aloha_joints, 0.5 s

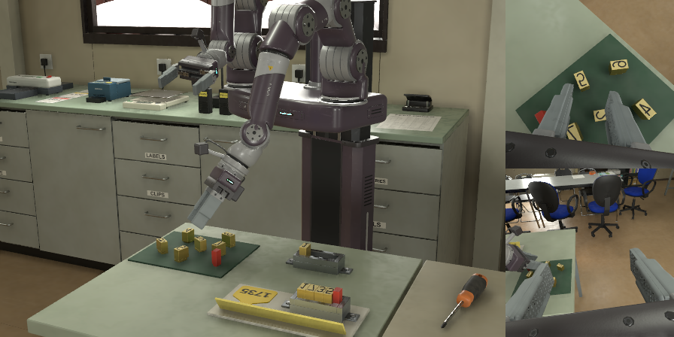R joints -19 -13 42 145 1 -67 172, 391 -78 325, 91 30 -29, 35 -93 12, 94. L joints 11 31 58 66 -59 -20 -158, 578 217 81, 61 -19 -77, -47 -87 -15, 41. Torso joints 741. Base. Camera 1439 1326 578, -66 -71 -26, -73 68 -1
[0.183, 0.542, 1.012, 1.147, -1.037, -0.357, -2.763, 0.44, -0.335, -0.228, 0.736, 2.530, 0.018, -1.171, 3.009, 1.00, 0.741, 0.000, 0.000, 0.000]

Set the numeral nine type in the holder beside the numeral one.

[0.002, 0.593, 1.168, 0.868, -0.552, -0.302, -2.795, 0.44, -0.335, -0.229, 0.736, 2.531, 0.017, -1.172, 3.009, 1.00, 0.741, 0.000, 0.000, 0.000]
